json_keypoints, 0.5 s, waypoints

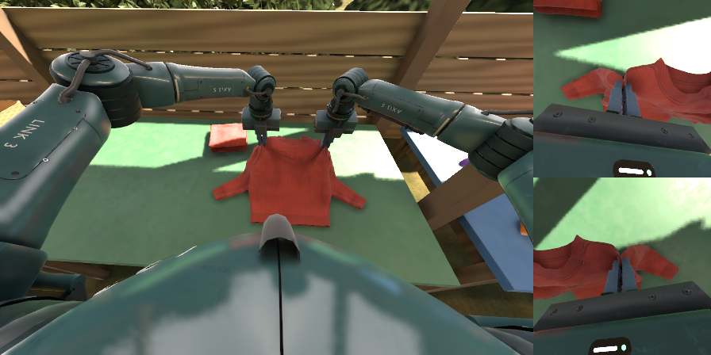R 577 -172 172, 15 0 -99, -1 -100 0, 4. L 582 43 170, 14 0 -99, -1 -100 0, 4. Base. Head 3 52. Camera 105 4 574, 62 3 -78, 5 -100 0
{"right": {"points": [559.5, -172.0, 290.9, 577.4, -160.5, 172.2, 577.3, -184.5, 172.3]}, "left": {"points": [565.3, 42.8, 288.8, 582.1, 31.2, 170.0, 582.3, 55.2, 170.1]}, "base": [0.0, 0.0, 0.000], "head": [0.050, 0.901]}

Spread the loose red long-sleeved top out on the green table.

{"right": {"points": [556.4, -176.5, 350.4, 591.4, -165.3, 235.6, 591.2, -188.2, 235.6]}, "left": {"points": [562.3, 38.0, 347.2, 596.7, 27.4, 232.3, 596.9, 48.8, 232.3]}, "base": [0.0, 0.1, 0.000]}
